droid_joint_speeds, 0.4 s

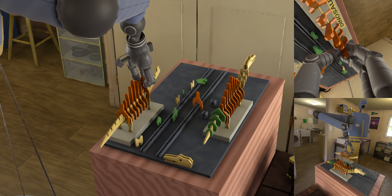R joints 95 60 -114 128 -54 -12 49, 607 -234 145, 16 28 -95, -25 94 23, 0, tips 0 -12 176, 15 13 179, -15 5 175. Torso joints 840. Base. Camera 284 -1552 927, 20 82 -53, 96 -27 -5

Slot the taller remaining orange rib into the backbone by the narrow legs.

[-0.04, -0.01, 0.00, -0.04, 0.03, 0.01, -0.05, 1.00, 0.000, 0.000, 0.000, 0.000, 0.000, 0.000, 0.000, 0.000, 0.000, 0.000, 0.000, 0.000, 0.000]
